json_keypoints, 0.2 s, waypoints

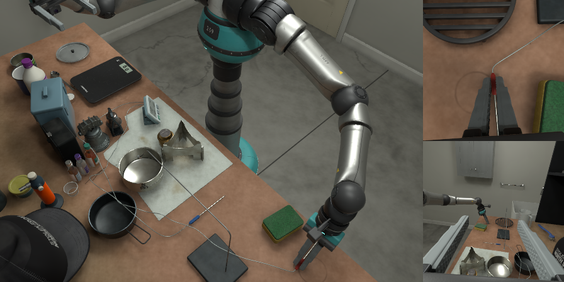R 442 -82 412, -12 99 -7, 99 12 -2, 80. L 323 619 16, 43 3 -90, 9 -100 1, 8. Camera 695 681 878, -42 -46 -79, -75 66 1
{"right": {"points": [456.6, -200.9, 420.6, 392.1, -88.3, 413.4, 491.3, -76.0, 411.3]}, "left": {"points": [271.5, 615.3, 123.6, 324.7, 605.2, 15.6, 322.3, 633.1, 15.5]}}

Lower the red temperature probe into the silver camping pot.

{"left": {"points": [271.4, 615.3, 123.7, 324.4, 609.0, 15.7, 322.6, 629.4, 15.5]}}
